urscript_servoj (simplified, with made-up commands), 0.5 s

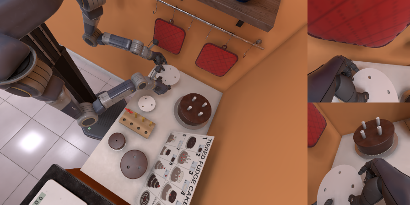R joints -8 18 -38 85 -1 -52 98, 487 138 105, 11 80 -59, 88 -36 -32, 37, tips 15 11 124, 15 84 125, 6 43 74, -10 40 66, -21 39 59. L joints -30 -17 24 112 -22 -58 124, 459 259 101, 75 -30 -58, -12 -93 34, 37, tips 15 -12 125, 15 -83 125, 6 -43 74, -10 -40 66, -21 -39 59. Torso joints 635. Base. Camera 461 -346 851, -1 40 -92, 96 25 10
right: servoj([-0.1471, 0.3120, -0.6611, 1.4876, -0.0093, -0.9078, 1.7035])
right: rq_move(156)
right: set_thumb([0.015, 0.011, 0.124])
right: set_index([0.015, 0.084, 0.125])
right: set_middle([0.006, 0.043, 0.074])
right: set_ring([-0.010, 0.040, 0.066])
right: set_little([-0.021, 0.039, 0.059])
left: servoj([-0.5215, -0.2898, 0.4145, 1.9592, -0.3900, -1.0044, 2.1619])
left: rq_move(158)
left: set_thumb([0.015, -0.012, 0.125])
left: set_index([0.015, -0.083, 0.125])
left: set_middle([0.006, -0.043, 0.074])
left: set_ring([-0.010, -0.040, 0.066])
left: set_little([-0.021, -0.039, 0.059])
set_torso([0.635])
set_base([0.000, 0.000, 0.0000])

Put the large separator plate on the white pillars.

right: servoj([-0.1592, 0.3810, -0.6316, 1.5487, -0.1869, -1.1013, 1.9914])
right: rq_move(196)
right: set_thumb([0.015, 0.012, 0.124])
right: set_index([0.016, 0.075, 0.125])
right: set_ring([-0.010, 0.041, 0.065])
left: servoj([-0.5053, 0.0620, 0.5669, 1.8440, -0.0878, -1.0550, 1.5322])
left: rq_move(198)
left: set_index([0.016, -0.072, 0.125])
left: set_middle([0.006, -0.043, 0.075])
